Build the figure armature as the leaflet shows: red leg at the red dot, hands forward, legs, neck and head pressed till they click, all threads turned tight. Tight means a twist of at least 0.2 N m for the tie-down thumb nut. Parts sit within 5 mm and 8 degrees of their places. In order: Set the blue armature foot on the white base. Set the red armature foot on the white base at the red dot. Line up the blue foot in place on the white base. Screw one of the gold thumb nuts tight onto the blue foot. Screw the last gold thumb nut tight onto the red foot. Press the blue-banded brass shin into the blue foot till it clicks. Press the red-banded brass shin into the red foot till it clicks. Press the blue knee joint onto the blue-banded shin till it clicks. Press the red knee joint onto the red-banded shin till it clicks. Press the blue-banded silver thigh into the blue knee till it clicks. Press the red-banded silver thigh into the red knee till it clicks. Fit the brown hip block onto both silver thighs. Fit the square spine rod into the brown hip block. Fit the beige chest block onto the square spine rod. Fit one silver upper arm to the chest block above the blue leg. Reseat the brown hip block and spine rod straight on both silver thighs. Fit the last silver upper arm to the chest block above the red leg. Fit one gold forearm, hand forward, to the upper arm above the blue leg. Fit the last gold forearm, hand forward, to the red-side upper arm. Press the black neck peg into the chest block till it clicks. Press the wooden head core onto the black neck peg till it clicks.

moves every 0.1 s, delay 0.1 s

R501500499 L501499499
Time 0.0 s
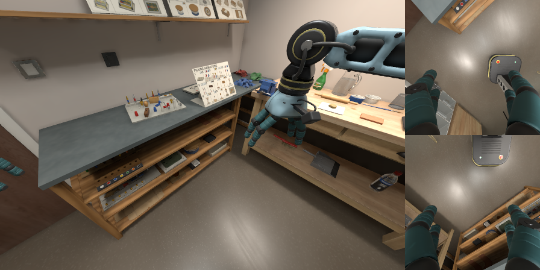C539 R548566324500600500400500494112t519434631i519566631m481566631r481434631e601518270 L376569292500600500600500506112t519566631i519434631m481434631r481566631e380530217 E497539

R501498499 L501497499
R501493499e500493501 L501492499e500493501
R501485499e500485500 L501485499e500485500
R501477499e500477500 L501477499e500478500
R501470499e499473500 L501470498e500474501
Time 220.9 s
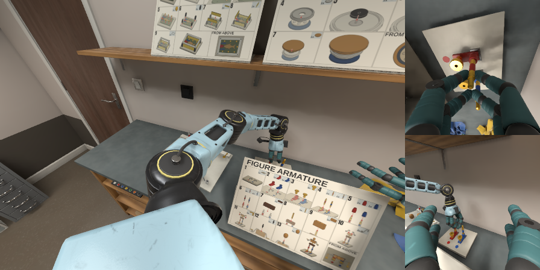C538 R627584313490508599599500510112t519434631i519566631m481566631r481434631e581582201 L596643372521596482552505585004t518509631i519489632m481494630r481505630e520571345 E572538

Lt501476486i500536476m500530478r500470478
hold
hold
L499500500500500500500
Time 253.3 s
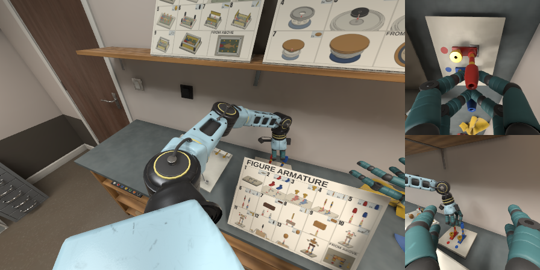C539 R626584312490508599599501510112t519434631i519566631m481566631r481434631e580582201 L597638372525596492533499594011t518512629i519485629m481494629r481503629e513565348 E572538

L496503500t500501500i500499500m500494501r500507501
L495504500t500502500i500498500m500491502r500509502
Lt500504500i500496500m500489502r500511502
Lt500512501i500488501m500480502r500522502
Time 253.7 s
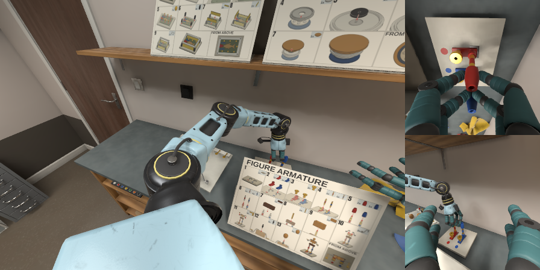C538 R626584312490508599599501510112t519434631i519566631m481566631r481434631e580582201 L596639372525596492533499594016t518515630i519483630m481488629r481509629e513565348 E572538

Lt501520501i500479501m500479502r500524502
Lt501516501i500483501r500519501
Lt500507500i500493500m500491500
Li500502500m500497500r500504500
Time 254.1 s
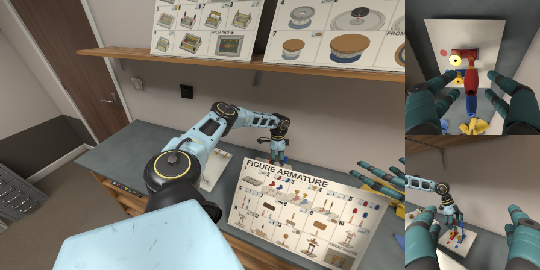C539 R626584312490508599599501510112t519434631i519566631m481566631r481434631e580582200 L596639372525596492533499594051t519533631i519466631m481468631r481531631e513566348 E572538

Lt500498500r500501500
hold
Lm500501500r500499500
L499494498
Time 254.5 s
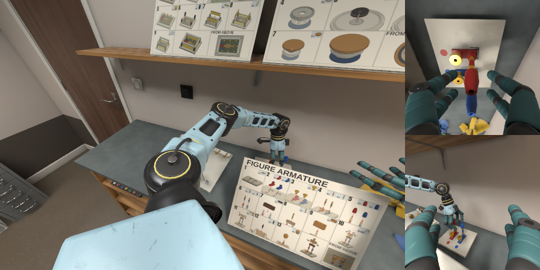C539 R626584312490508599599501510112t519434631i519566631m481566631r481434631e580582200 L596639372525596492533499594046t519531631i519469631m481467631r481533631e513566348 E572538

L499487498
L497475499m500501500r500499500
L493464501500498500500m500502500r500499500
L480463509500494500500
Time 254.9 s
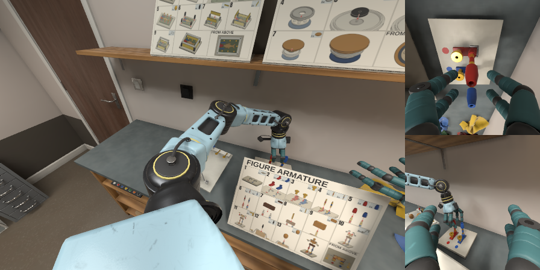C539 R626584312490508599599501510112t519434631i519566631m481566631r481434631e580582200 L595634372525596492533499594046t519531631i519469631m481468631r481532631e512564349 E572538

L464471518500489501500m500501500r500499500
L449484526500484501500
L440494530500482502500
L436501533500481501500
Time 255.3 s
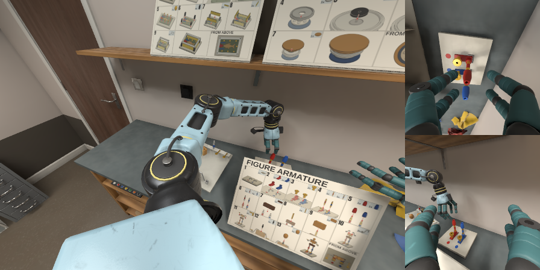C538 R626584312490508599599501510112t519434631i519566631m481566631r481434631e580582201 L583625379526597496520499598046t519531631i519469631m481469631r481532631e500560353 E572538

L435504534500480501500
L435505534500480501500
L435505533499480501500
L435505533500480500500
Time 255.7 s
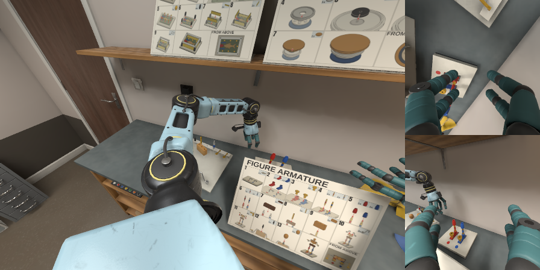C539 R627584312490508599599501510112t519434631i519566631m481566631r481434631e580582200 L562627391525597502496499600046t519531631i519469631m481469631r481532631e482561354 E572538

L435505533500480500500
L435506533500480500500
L437506533500480500500
L442509530500482499500
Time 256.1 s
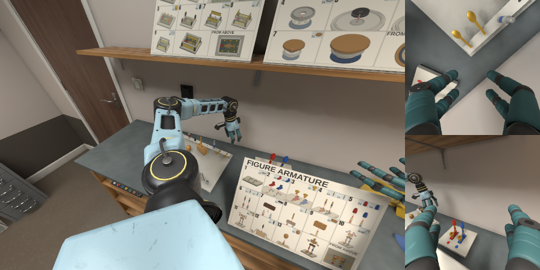C539 R627584312490508599599501510112t519434631i519566631m481566631r481434631e580582200 L540629403525597507473500596046t519531631i519469631m481469631r481532631e468562352 E572538

L447513527501484499500
L458516521501487499500e488505494
L472518514500491500500
L486514507500495500500
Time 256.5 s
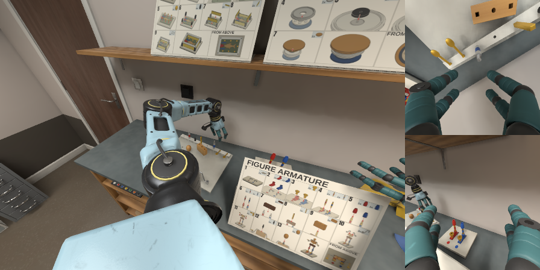C539 R627584312490508599599501510112t519434631i519566631m481566631r481434631e581582200 L523634412524596512456500590046t519531631i519469631m481469631r481532631e460563349 E572538

hold
hold
L499499498
hold
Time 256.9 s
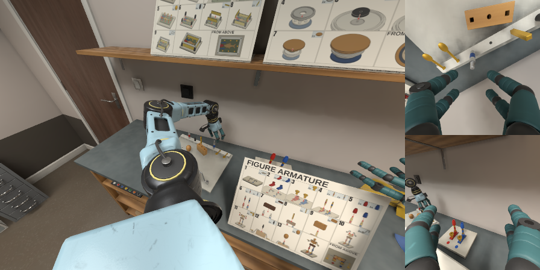C539 R627584312490508599599501510112t519434631i519566631m481566631r481434631e580582200 L520637414524596513453500588046t519531631i519469631m481469631r481532631e459564349 E572538

hold
L499507498t500496500i500505500m500505500r500495500
L499515498501500499500
L499521498t500496500m500505500r500495500
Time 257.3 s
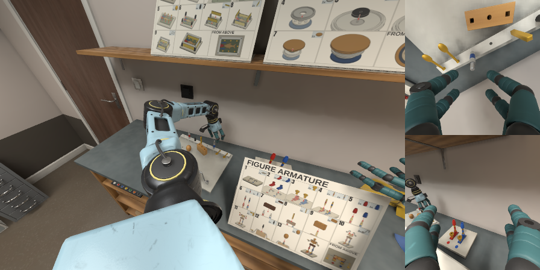C539 R627584312490508599599501510112t519434631i519566631m481566631r481434631e581582201 L520638414524596513453500588042t519529631i519471631m481470631r481530631e460564349 E572538

L499521498t500496500i500505500m500505500r500495500
L499518498t500496500i500504500m500505500r500495500
L499513499t500496500i500504500m500505500r500495500
L499508499t500496500i500504500m500505500r500495500
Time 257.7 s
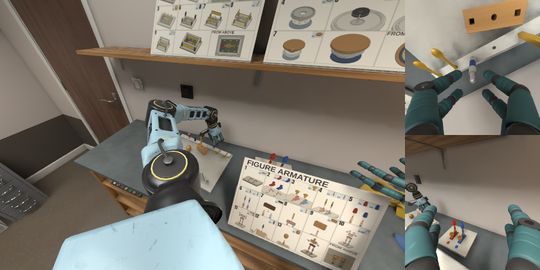C539 R627584312490508599599501510112t519434631i519566631m481566631r481434631e580582200 L520646413525596513453500588032t519524631i519476631m481476631r481524631e461564350 E572538

Lt500496500i500504500m500505500r500495500
L499500498t500496500i500504500m500505500r500495500
Lt500496500i500504500m500505500r500495500
Lt500496500i500504500m500505500r500495500
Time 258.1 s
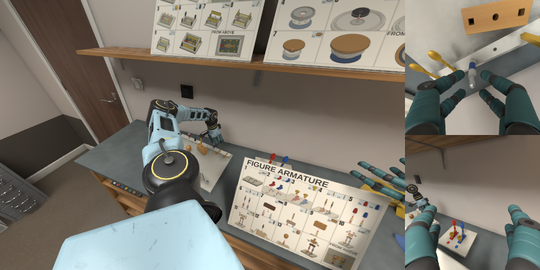C539 R627584312490508599599501510112t519434631i519566631m481566631r481434631e580582200 L520647414525596513453500588023t519520631i519480631m481481631r481519631e463564351 E572538

Lt500496500i500504500m500505500r500495500
Lt500496500i500504500m500505500r500495500
Lt500496500i500504500m500505500r500495500
Lt500496500i500504500m500505500r500495500
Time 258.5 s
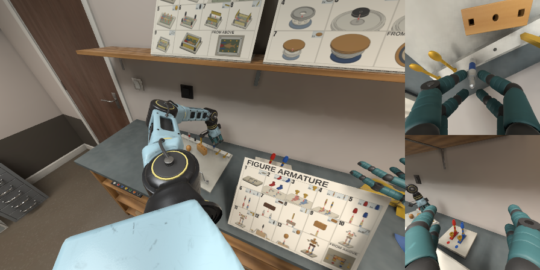C539 R627584312490508599599501510112t519434631i519566631m481566631r481434631e580582200 L520647414525596513453500588014t519515631i519484631m481487631r481513631e462564350 E572538

Lt500496500i500499500m500505500r500495500
Lt500498500m500505500r500495500
Lt500501500m500505500r500495500
Lt500497499i500506498m500505498r500494498
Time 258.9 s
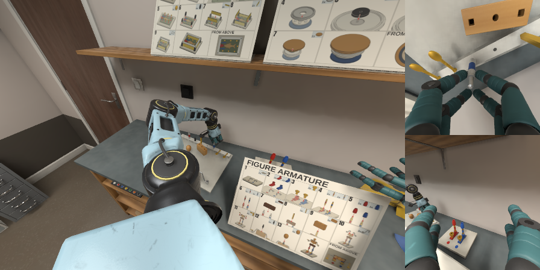C539 R627584312490508599599501510112t519434631i519566631m481566631r481434631e580582200 L520647414525596513453500588012t519512631i519484631m481492631r481508631e462564350 E572538

Lt500488495i500521492m500518490r500482490
L500494498t500479489i500532483m500528480r500471480
L500486498t500477487i500533480m500531477r500468477
L502473497500501500500
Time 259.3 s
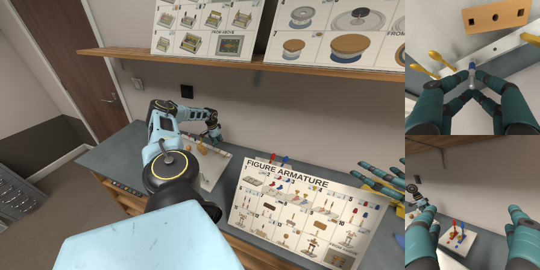C539 R627584312490508599599501510112t519434631i519566631m481566631r481434631e580582200 L520646413525596513453500588006t519510630i519488630m481495630r481505630e462564350 E572538

L506460495
L516453490500503500500
L528453484500506501500
L541458477500509501500
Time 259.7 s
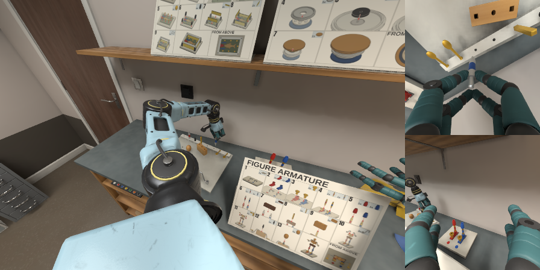C539 R627584312490508599599501510112t519434631i519566631m481566631r481434631e581582200 L524634412525596513455499589006t519510630i519488630m481495630r481505630e459563349 E572538

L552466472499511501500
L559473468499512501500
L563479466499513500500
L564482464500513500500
